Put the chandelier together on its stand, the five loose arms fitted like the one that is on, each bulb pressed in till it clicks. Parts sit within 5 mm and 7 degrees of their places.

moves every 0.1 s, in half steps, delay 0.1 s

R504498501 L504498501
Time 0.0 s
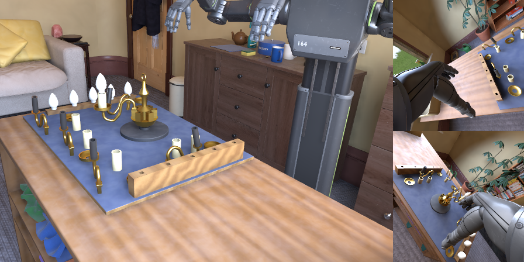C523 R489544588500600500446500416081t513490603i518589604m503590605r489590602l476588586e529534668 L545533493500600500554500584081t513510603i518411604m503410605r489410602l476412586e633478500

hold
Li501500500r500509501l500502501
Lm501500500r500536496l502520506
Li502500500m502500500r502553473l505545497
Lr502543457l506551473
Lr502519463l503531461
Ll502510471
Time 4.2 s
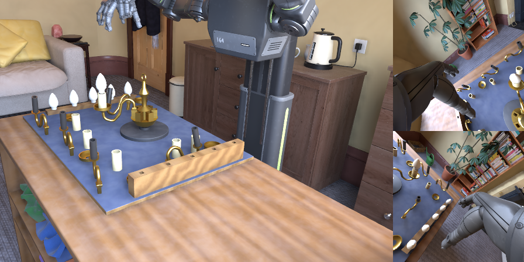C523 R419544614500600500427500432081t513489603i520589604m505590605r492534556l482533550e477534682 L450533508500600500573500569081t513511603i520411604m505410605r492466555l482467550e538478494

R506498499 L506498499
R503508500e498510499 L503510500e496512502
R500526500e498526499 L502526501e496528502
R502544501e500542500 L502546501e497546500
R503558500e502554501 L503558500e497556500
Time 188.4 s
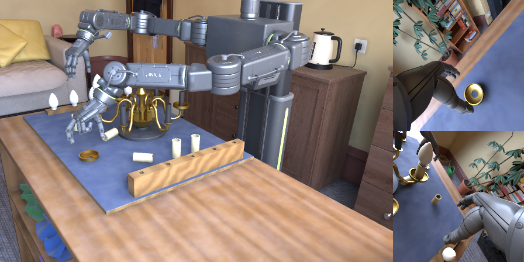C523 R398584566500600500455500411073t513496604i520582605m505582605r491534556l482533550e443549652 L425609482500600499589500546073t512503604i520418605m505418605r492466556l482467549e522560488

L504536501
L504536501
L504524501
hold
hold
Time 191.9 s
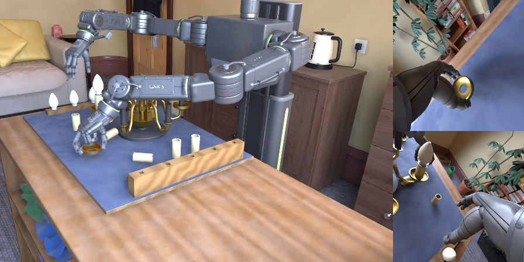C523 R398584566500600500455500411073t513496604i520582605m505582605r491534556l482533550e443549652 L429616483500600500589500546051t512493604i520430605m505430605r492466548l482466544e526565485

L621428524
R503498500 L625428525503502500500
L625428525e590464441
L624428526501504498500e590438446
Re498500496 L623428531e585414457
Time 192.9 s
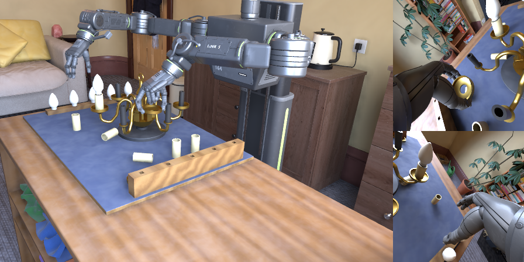C523 R398584566500600500455500411073t513496604i520582605m505582605r491534556l482533550e443549652 L473588497497600501590502542051t513494605i520430605m505430605r492465547l482465543e559539464

L549486577e492418527
L532512550e487452520
L517520526e487482510
Le492496504
L505506504
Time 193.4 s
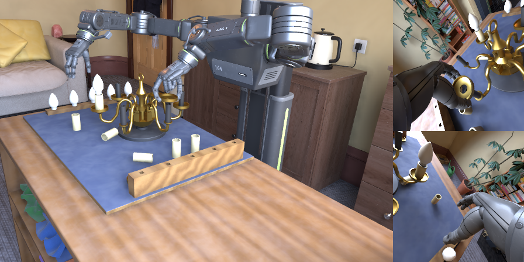C523 R398584566500600500455500411073t513496604i520582605m505582605r491534556l482533550e443549652 L482585510498600501591502542051t513494605i520430605m505430605r492465547l482465543e558525468

hold
Lt500486499r499499500
hold
hold
L501502498501500498500
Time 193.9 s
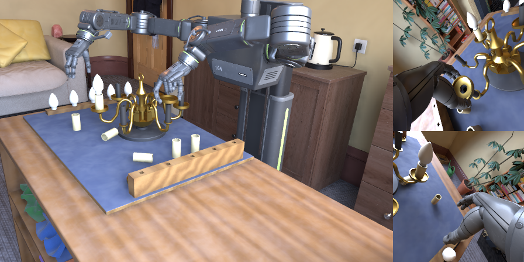C523 R398584566500600500455500411073t513496604i520582605m505582605r491534556l482533550e443549652 L482586511498600501591501542051t513494605i520430605m505430605r491464547l482465543e558525468

L501504498
L501510498500500497500
L503512500
L503514500
L503512500
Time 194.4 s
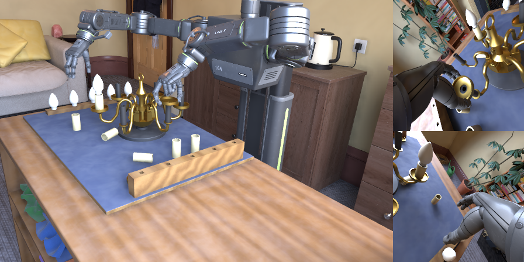C523 R398584566500600500455500411073t513496604i520582605m505582605r491534556l482533550e443549652 L482588510500600501591500542051t513494605i520430605m505430605r491464547l482465543e557526468

hold
L504504501
hold
hold
hold
L502516501
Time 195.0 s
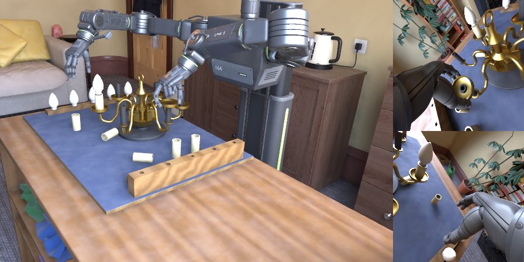C523 R398584566500600500455500411073t513496604i520582605m505582605r491534556l482533550e443549652 L482589510500600501591500542051t513494605i520430605m505430605r491464547l482465543e557527468

L502534501
L502552501e485526496
L502562501502500501500
L502558501
L502548501t500490499i500506500m500504499
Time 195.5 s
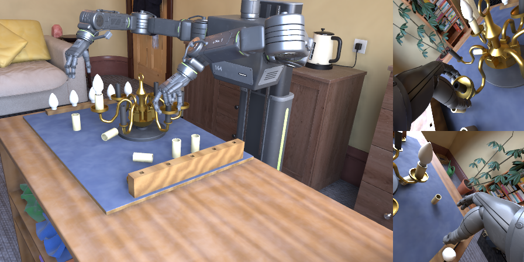C523 R398584566500600500455500411073t513496604i520582605m505582605r491534556l482533550e443549652 L482596511500600501591500542051t513494605i520430605m505430605r491464547l482465543e555530467

L502530501t500497500i500502500m500501500
Lt500501500i500499500m500499500
L503506500t500501500i500499500m500499500
Lt500501500i500498500m500498500
Lt500502500i500497500m500497500
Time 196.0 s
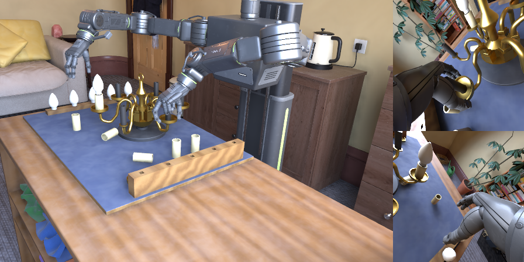C523 R398584566500600500455500411073t513496604i520582605m505582605r491534556l482533550e443549652 L482603511499600502591500542054t512496605i520429605m505429605r491464547l482465543e553535467

Lt500505500i500493500m500493500r500501501l500500501
Li500493500r500501504l501502502
Lr500501503l500502504
Lm500498500r501502503l500501503
Lr500501504
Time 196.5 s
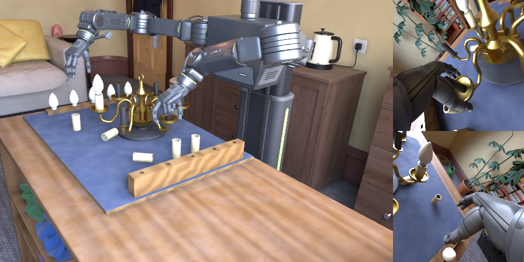C523 R398584566500600500455500411073t513496604i520582605m505582605r491534556l482533550e443549652 L482603511499600502591500542066t512500605i520422605m505422605r491465550l482466544e553535467

L503494500l501500501
L503476500r500499503l501500501
L503452500t500497500i500504500m500503500r500500502l501500503
L503420500t500492500i500510500m500509500l500500503e518450506
L497398500500502500500t500488500i500513500m500512500e523438510
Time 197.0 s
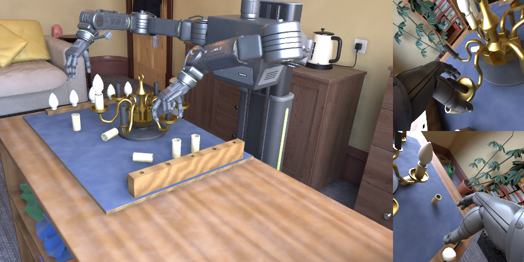C523 R398584566500600500455500411073t513496604i520582605m505582605r491534556l482533550e443549652 L482600511499600502591500542066t512500604i520422605m505421605r492466555l482467548e554533467

L473402502500514497500t500488500i500507500m500511500e508442516
L443420501498526493500t500496500i500505500m500505500
L410448501495538491500t500497500i500503500m500503500
L389470499494544488500t501500500i500501500m500501500
L376490499494548488500t501494499i499502500m500503499r500500499l500500499
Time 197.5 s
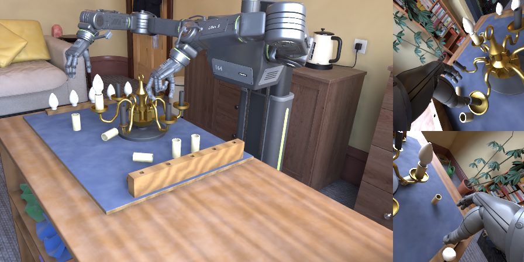C523 R398584566500600500455500411073t513496604i520582605m505582605r491534556l482533550e443549652 L475584511503600500595497532042t512488605i520434605m505434605r492466555l482467550e554523470

L370500500494550488500t500500499i499500500m501500500r500499500l501500500
L369512502493550489500t500496500i500503500m500502500
L369522502493550489500t500501500i500499500m500499500r500500501
L370544500496548489500t500496500i500502500m500502500r500501500
L379566499501546488500t500501500i500499500m500499500
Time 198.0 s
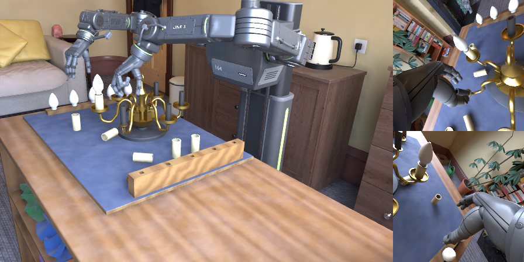C523 R398584566500600500455500411073t513496604i520582605m505582605r491534556l482533550e443549652 L449583510512599494599488499036t513485604i520436605m505436605r492466555l483467550e535529479

L403590498510532490500
L431608497519518492500m500499500
L457612499523506493500
L473606505523500493500
L485592509521498493500i500501500
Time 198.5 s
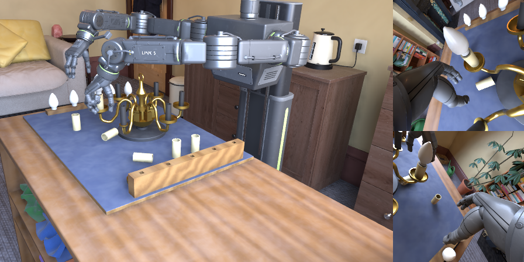C523 R398584566500600500455500411073t513496604i520582605m505582605r491534556l482533550e443549652 L430599510519598499596482477037t513485604i520435605m505436605r492467555l483467550e518548493

L493576512518500494500
L497550510
hold
hold
hold
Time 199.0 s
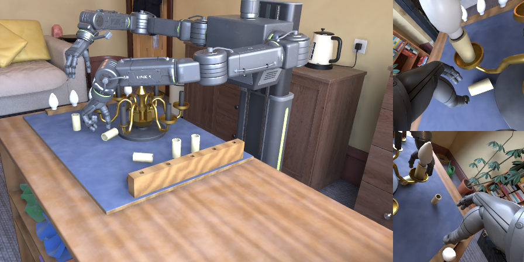C523 R398584566500600500455500411073t513496604i520582605m505582605r491534556l482533550e443549652 L428613512523597510595480475037t513486604i520436605m505436605r492467555l483467550e514558501

hold
hold
L506512505504500498500
L509524512507500495500
L513534515509502492500
L516536518509502492500
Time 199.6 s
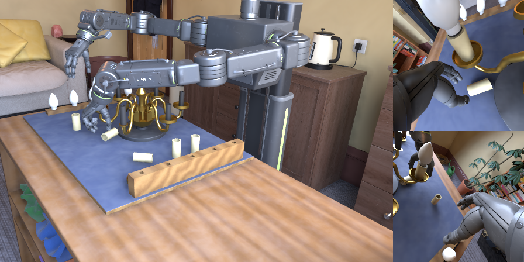C523 R398584566500600500455500411073t513496604i520582605m505582605r491534556l482533550e443549652 L428615512523597511595480475037t513486604i520436605m505436605r492467555l483467550e513560502

L518532516509502492500
L518528516508502493500
L516516512505502494500
hold
hold
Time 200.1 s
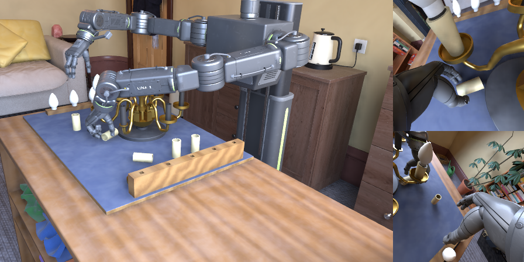C523 R398584566500600500455500411073t513496604i520582605m505582605r491534556l482533550e443549652 L430621516529594516593477472037t513486604i520436605m505436605r492467555l483467550e512564505

Lt500498500i500502500m500502500
Lt500495500i500504500m500504500
Li500504500m500504500
Lt500496500i500504500m500504500
Lt500497500i500504500m500504500
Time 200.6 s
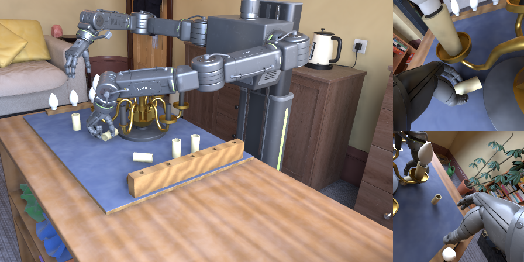C523 R398584566500600500455500411073t513496604i520582605m505582605r491534556l482533550e443549652 L431622516530594517593475472029t513482604i520440605m505440605r492467555l483467550e512564506

Lt500497500i500504500m500504500
Lt500497500i500504500m500504500
Lt500501500i500504500m500499500
Li500502500
Lt500495499m500502499
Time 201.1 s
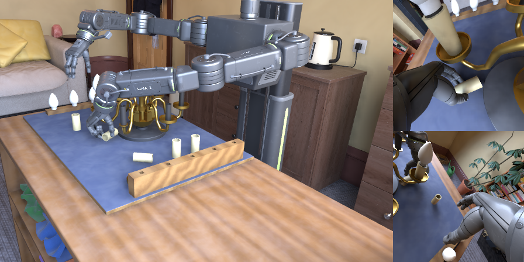C523 R398584566500600500455500411073t513496604i520582605m505582605r491534556l482533550e443549652 L431622516530594517593475472025t513481605i520445605m505442605r492467555l483467550e512564506

Lt501489498i500502499m500505499r500499498l500500498
Lt501486497i499504498m500507498r500500497
Ll500500498
Li499505498r500500498l500500498
Li500505499r500500498
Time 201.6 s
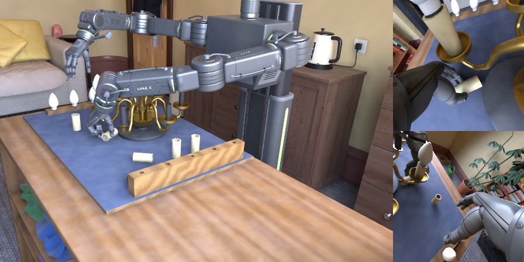C523 R398584566500600500455500411073t513496604i520582605m505582605r491534556l482533550e443549652 L431622516530594517593475472022t513479604i519445605m505443605r492467553l482467548e512564506

Lr500500498l501500498
Lr500500498
Lr500500498l500500498
hold
Lr500499498l500500498
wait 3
Li499505499r500499499l500499500
hold
hold
L505486494499500502500
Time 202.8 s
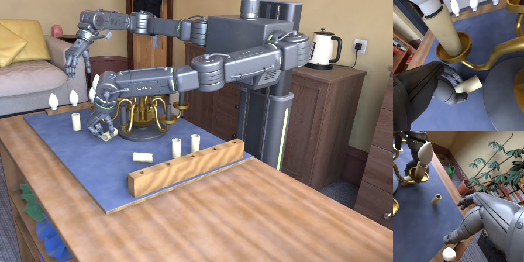C523 R398584566500600500455500411073t513496604i520582605m505582605r491534556l482533550e443549652 L431622516530594517593475472022t513479604i520445605m506443605r492465548l482466543e512564506

L505472487496500502500
L507454478492500504500r499499499l500499499
L510438475486500505500
L512420469482500506500
L515404468480500510500
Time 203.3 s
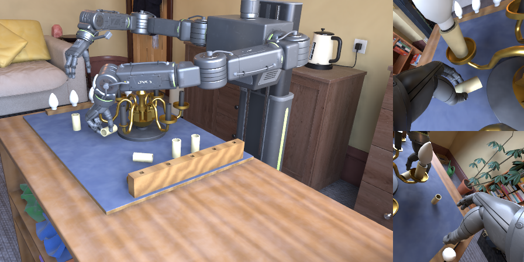C523 R398584566500600500455500411073t513496604i520582605m505582605r491534556l482533550e443549652 L431615513528595512593476473022t513479604i520445605m506443605r491464547l482465543e514561501

L517390465477500513500e529428444
L520382468476502514500e535420449
L525380471474502517500e538416451
L531384476477506520500e547424450
L540404485482514526500
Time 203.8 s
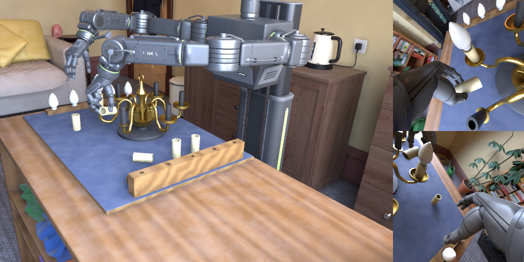C523 R398584566500600500455500411073t513496604i520582605m505582605r491534556l482533550e443548652 L433596506520598498595480476022t513479604i520445605m506443605r491464547l482465543e520547490

L549428493488522531500
L556450500491528534500
L558464504493530538500
L558474507492532537500
L558480510489532537500
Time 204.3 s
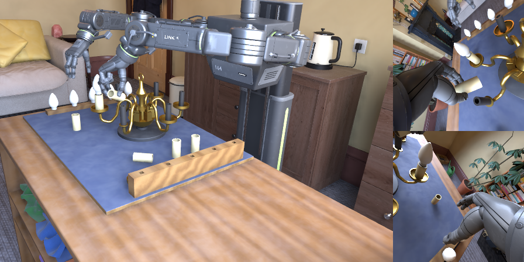C523 R398584566500600500455500411073t513496604i520582605m505582605r491534556l482533550e443549652 L442581504495599486593499463022t513479604i520445605m506443605r491464547l482465543e534539477

L558484510487532536500
L561486510484530536500e573506458
L559488508483530535500
L559490508480530535500
L558490510478528534500
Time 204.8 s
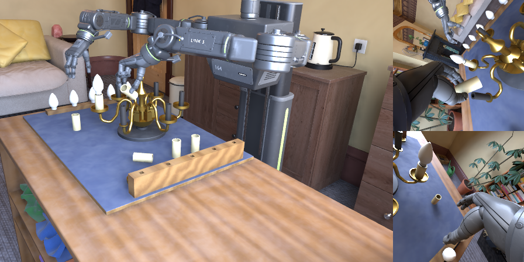C523 R398584566500600500455500411073t513496604i520582605m505582605r491534556l482533550e443549652 L452578506467592479581516443022t513479604i520445605m506443605r491464547l482465543e550540467

L558492510478528534500
L558492510477528536500
L559494508477528536500
L559494508476526534500
L557494509476526534500
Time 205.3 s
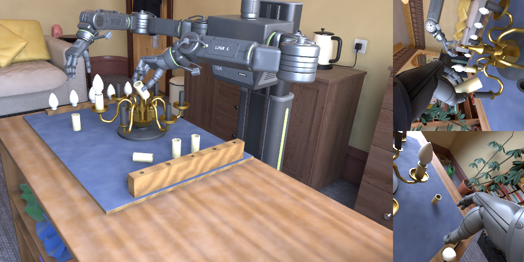C523 R398584566500600500455500411073t513496604i520582605m505582605r491534556l482533550e443549652 L462576508442577474563523426022t513479604i520445605m506443605r491464547l482465543e564544462

L557494509476526534500
L555496508476526534500
L558496507476526534500
L556496506476526534500
L556496506476526534500
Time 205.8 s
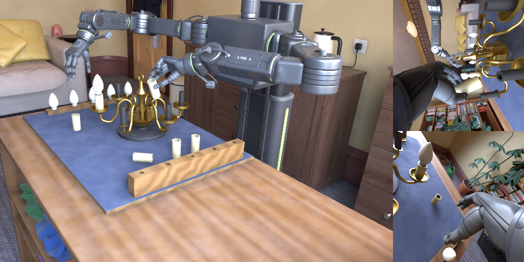C523 R398584566500600500455500411073t513496604i520582605m505582605r491534556l482533550e443549652 L471574509423558474546522414022t513479604i520445605m506443605r491464547l482465543e578550460

L555500508476526534500
L553506506476524534500
L549514505477524533500
L539526505482518526500
L528534504488514519500
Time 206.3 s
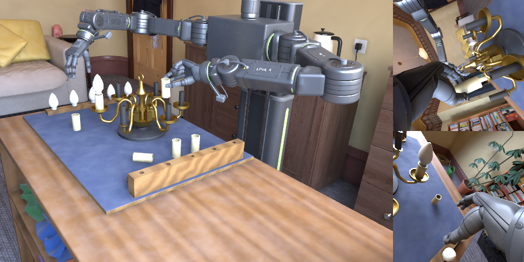C523 R398584566500600500455500411073t513496604i520582605m505582605r491534556l482533550e443549652 L482574510407532482523514404022t513479604i520445605m506443605r491464547l482465543e592554460

L518530504
L509518502496504505500
hold
hold
hold
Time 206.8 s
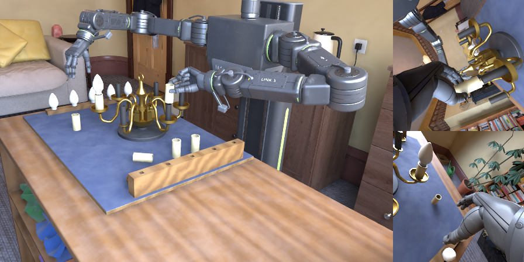C523 R398584566500600500455500411073t513496604i520582605m505582605r491534556l482533550e443549652 L485579511405526485518511402022t513479604i520445605m506443605r491464547l482465543e596559461

hold
hold
L500500500
hold
hold
L500498500
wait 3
L502502501501500496500
L502504501502500494500
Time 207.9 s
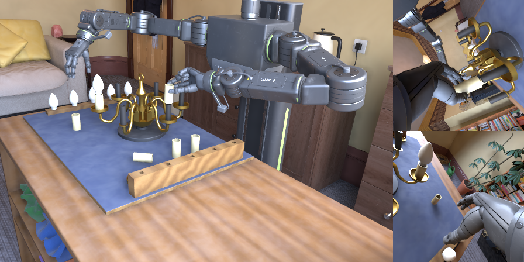C523 R398584566500600500455500411073t513496604i520582605m505582605r491534556l482533550e443549652 L484579511405526485518511402022t513479604i520445605m506443605r491464547l482465543e595559461

L502508501
L502512501
L502514501
L503514500
L503510500
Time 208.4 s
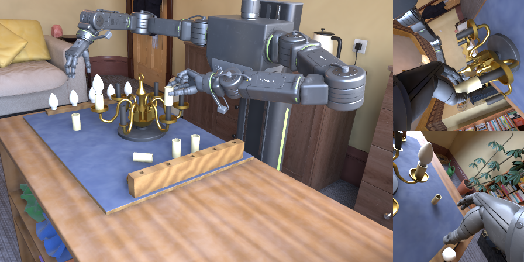C523 R398584566500600500455500411073t513496604i520582605m505582605r491534556l482533550e443549652 L484581511405529485519512402022t513479604i520445605m506443605r491464547l482465543e595558461

hold
hold
hold
L502516501
L502532501
L500550503
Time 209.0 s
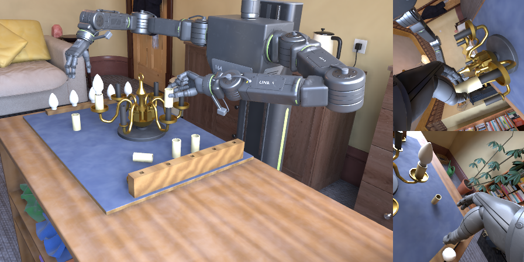C523 R398584566500600500455500411073t513496604i520582605m505582605r491534556l482533550e443549652 L484582511405529485519512402022t513479604i520445605m506443605r491464547l482465543e595560461

L500558503
L502554501
L503544502t501492498i499504499m500505498
L503528502t500497500i500501500m500502500
L502516501t500501500i500499500m500499500
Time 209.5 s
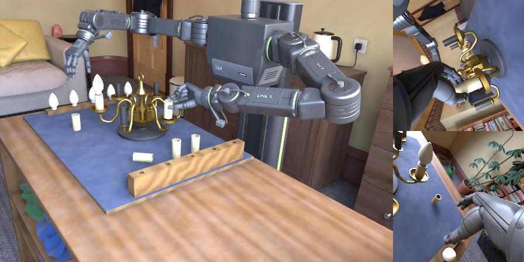C523 R398584566500600500455500411073t513496604i520582605m505582605r491534556l482533550e443549652 L484592511405529485518512402022t513479604i520445605m506443605r491464547l482465543e595568463

Lt500501500i500499500m500498500
L503502500t500501500i500498500m500498500
Lt500502500i500497500m500497500
Lt500505500i500493500m500495500r500501501l500500501
hold
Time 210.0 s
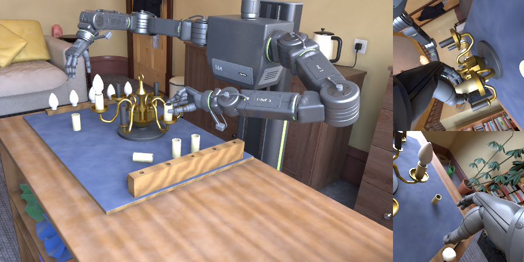C523 R398584566500600500455500411073t513496604i520582605m505582605r491534556l482533550e443549652 L484594511405529485519512402027t513481605i520443605m506441605r491464547l482465543e595569463

Lt499503500r500501505l500501503
Li500498500r500501504l501502505
hold
L506498502r500502503l500500503
L522492504r500501503l500500501
